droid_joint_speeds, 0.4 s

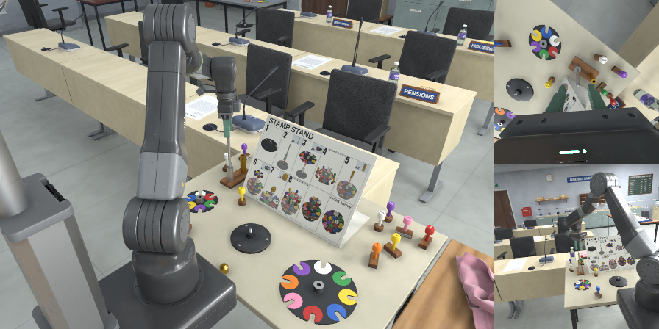R joints -39 44 71 0 65 -91, 545 305 230, 0 0 -100, 77 64 0, 42. Torso joints 524. Base. Camera -223 -562 850, 59 59 -55, 70 -71 -2

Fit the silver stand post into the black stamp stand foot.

[0.00, 0.04, 0.01, 0.00, -0.04, 0.00, 0.62, 0.000, 0.000, 0.000, 0.000]
